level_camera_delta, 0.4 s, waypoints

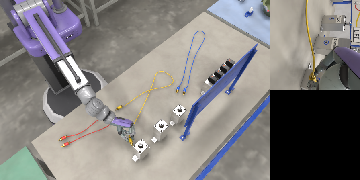R -71 1004 342, 22 67 -71, 95 2 31, 0, tips 15 40 122, 16 65 123, 6 35 81, -8 28 65, -17 31 57. Base. Camera 1053, -4 85 52, 100 4 0

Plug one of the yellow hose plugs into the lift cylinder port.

R489473515500468500501t504525487i504474492m500499495r500500497l501500501 B500500500
